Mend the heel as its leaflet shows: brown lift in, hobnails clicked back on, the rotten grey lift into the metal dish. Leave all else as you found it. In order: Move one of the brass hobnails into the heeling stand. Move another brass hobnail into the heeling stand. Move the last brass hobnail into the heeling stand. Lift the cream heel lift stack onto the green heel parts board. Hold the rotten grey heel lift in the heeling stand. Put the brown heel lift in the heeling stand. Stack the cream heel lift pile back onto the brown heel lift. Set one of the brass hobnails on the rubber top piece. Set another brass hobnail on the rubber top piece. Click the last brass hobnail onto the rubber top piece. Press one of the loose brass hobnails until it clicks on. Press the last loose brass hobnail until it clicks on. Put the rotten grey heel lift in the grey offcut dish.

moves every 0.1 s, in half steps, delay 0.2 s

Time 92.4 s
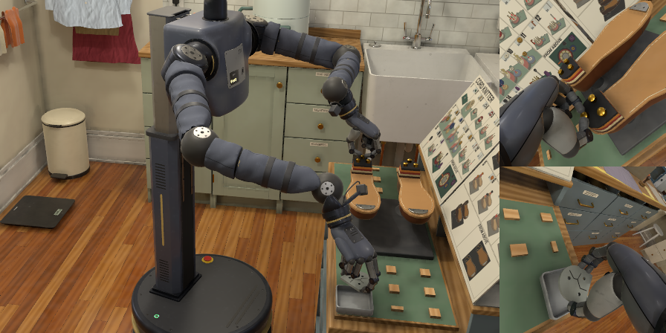C527 R571712533500600500561500421054t513511624i523580625m507580625r490543556l478542551e479650574 L593691652500600500405500530001t518466606i518443609m507455563r490458556l478458551e589642738

Lt500499500i500502499
Lt500501500i500499500r500501500
Lt500502500i500498500
Lt500504501i500496500
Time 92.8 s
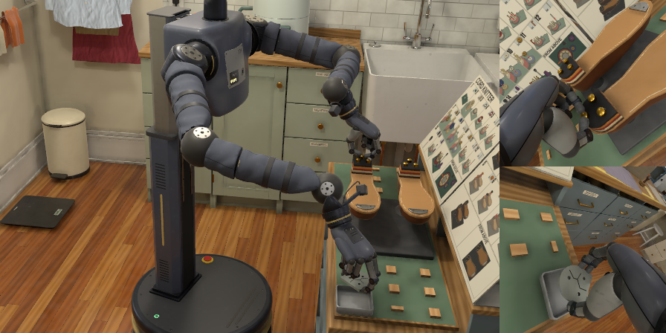C527 R571712533500600500561500421054t514511624i523580625m507580625r490543556l478542551e479650574 L593691652500600500404500530002t518466606i518443609m507455563r490457556l478458551e589642738

Lt500505501i500495500
Lt499508500i499492499m500501505r500500503l500502504
Lt499504500m500502507r500501504l500501503
Lt499501500m500502508r500501508l501502505
